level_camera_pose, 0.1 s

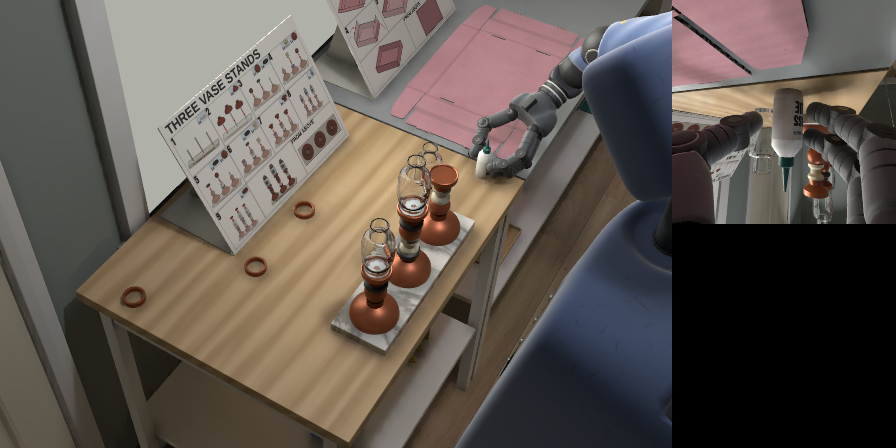R 330 1360 1417, -71 50 -50, 57 -1 -82, 43, tips 0 -34 176, 15 32 178, -15 32 178. Base. Camera 1399, 0 74 67, 100 -1 0
R583840604429550450557499418043t500500500i500500500m500500500 B500500500

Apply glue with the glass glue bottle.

R583840604429550450557499418037t500504500i500495500m500495500
